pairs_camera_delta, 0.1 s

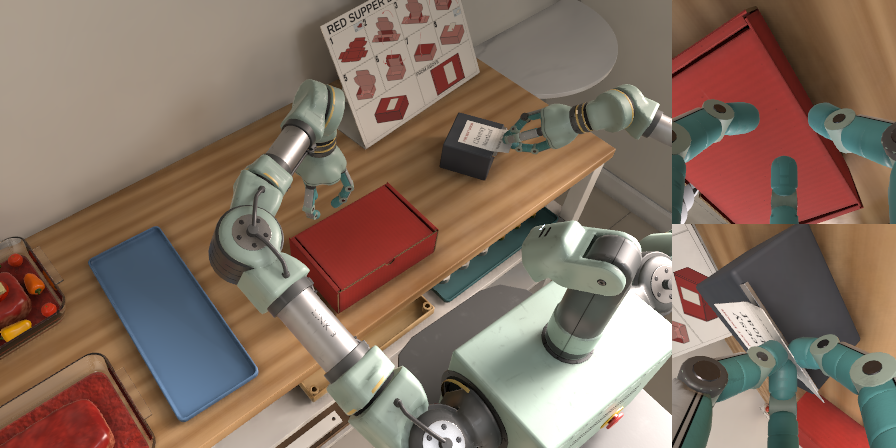R 384 -187 1386, -70 16 69, -5 96 -27, 0, tips 0 -6 147, 10 6 146, -6 3 146. L -28 -41 1208, 1 63 78, -59 -63 51, 36, tips 0 26 147, 22 -13 147, -23 -13 147. Base. Camera 1058, -1 -63 -78

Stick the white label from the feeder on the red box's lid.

R: position x=+0 y=-5 z=-7 rotation rx=-0.6 ry=+0.4 rz=-0.2 grip=+3 thumb thumb_x=+0 thumb_y=+15 thumb_z=-8 index index_x=-17 index_y=-10 index_z=-11 middle middle_x=+15 middle_y=-8 middle_z=-10 | L: position x=+0 y=+0 z=+0 grip=+1 thumb thumb_x=+0 thumb_y=+1 thumb_z=+0 index index_x=+0 index_y=+0 index_z=+0 middle middle_x=+0 middle_y=+0 middle_z=+0 | base forward=+0 left=+0 turn_left=+0.0
